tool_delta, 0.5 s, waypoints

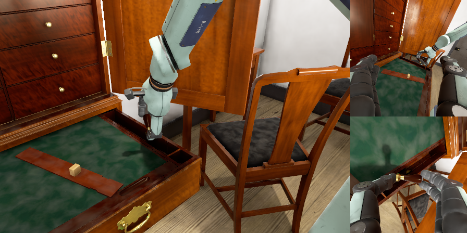R -72 434 726, -23 88 41, -19 -45 87, 56, tips 0 -40 176, 15 39 178, -15 39 178. L -389 254 400, 40 7 92, 88 -30 -36, 152, tips 0 92 177, 15 -91 178, -15 -91 178. Camera 1305, 0 49 87, 100 -1 0

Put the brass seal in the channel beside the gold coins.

R499522512490513464485t500508499i500492499m500493499 L500500500
